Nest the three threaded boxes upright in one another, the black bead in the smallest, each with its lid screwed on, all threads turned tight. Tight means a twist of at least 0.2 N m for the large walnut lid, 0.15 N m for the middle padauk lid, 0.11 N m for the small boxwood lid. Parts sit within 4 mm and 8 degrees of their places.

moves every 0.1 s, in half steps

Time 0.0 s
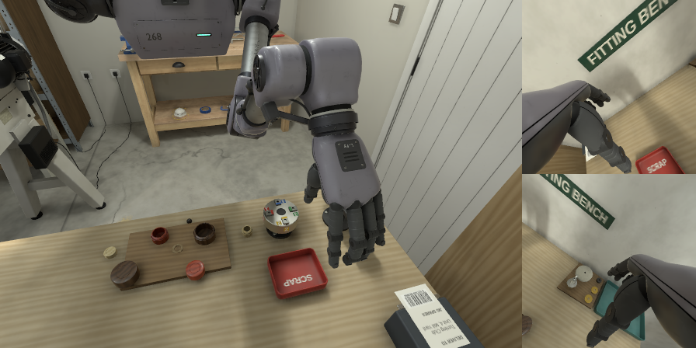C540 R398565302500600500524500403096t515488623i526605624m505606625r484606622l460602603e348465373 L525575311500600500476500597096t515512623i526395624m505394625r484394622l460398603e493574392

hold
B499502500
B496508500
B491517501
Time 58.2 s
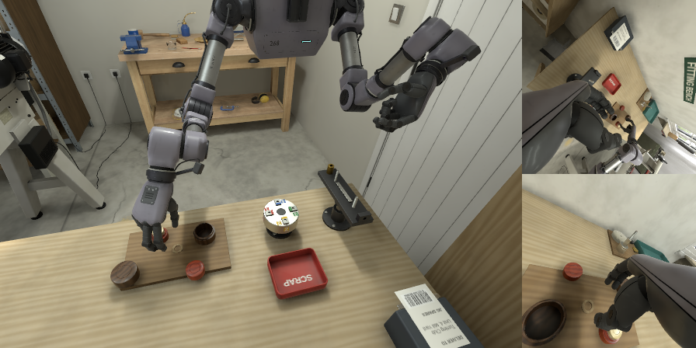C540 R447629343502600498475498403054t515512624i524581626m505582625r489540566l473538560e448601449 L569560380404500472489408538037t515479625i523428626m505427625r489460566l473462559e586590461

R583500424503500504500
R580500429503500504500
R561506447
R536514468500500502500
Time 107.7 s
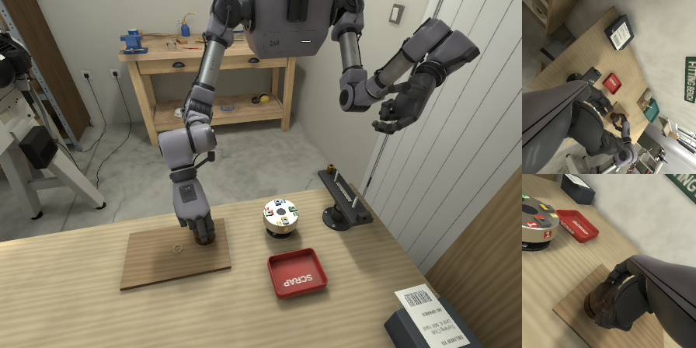C540 R465634355500600499542499409050t514513625i523578625m505579625r488543555l472540551e447605455 L569561380404500473489408538050t515486624i523421625m505421626r489460566l473462559e586590462

hold
hold
R500504502 L502500502t500503500i500497500m500496500
R500506502500504500500 Lt500507500i501493500m500493500
R500506500500524500500 Lt500509500i501491500m500491500
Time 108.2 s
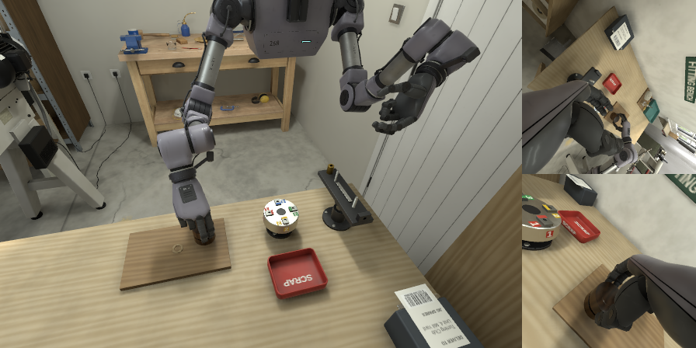C540 R465634355500600499543499410050t514513625i523578625m505579625r488543555l472540551e446605455 L569561380404500473490408538053t515487624i524419625m505419626r489460566l473462559e586590462

R500506500500548500500
R502506502500566500500
R502506502500578500500t505533492m500484496
R502506502500578500500
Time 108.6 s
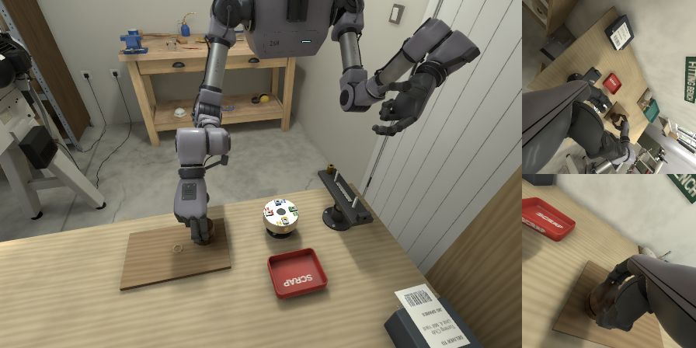C540 R464634355500600499500499400050t513514624i523578625m505579625r488543555l472540551e457609457 L569561380404500473490408538068t515495624i524412625m505412626r489460566l473462559e586590462

R502506502500570500500
R502506502500554500500
R503506504500534502500
R503506504500516502500
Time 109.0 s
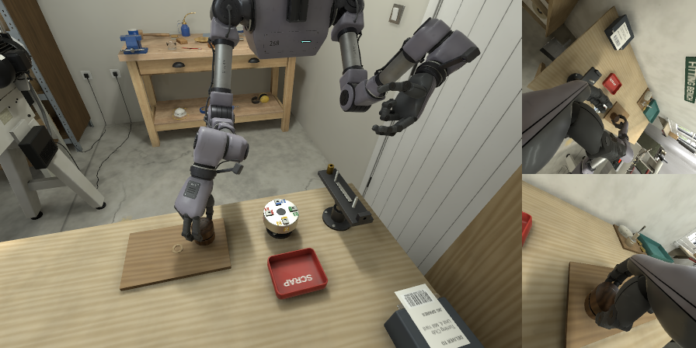C540 R464634355500600499464499407050t513514624i523578625m505579625r488543555l472540551e467610456 L569561380404500473490408538068t515495624i524412625m505412626r489460566l473462559e586590462

R502502502
R502480502
R504452501
R510420500502494498500
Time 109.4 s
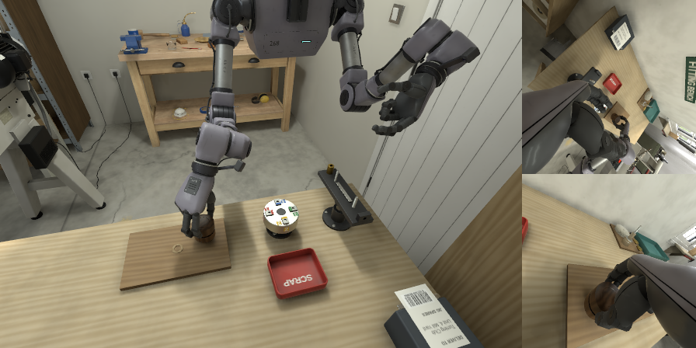C540 R465630355500600499460499408050t514514624i523578625m505579625r488543555l472540551e468609454 L569561380404500473489408538068t515495624i524412625m505412626r489460566l473462559e586590462

R522408500507484493500
R547414501513464485500
R572432502518446480500
R584440503520438478500
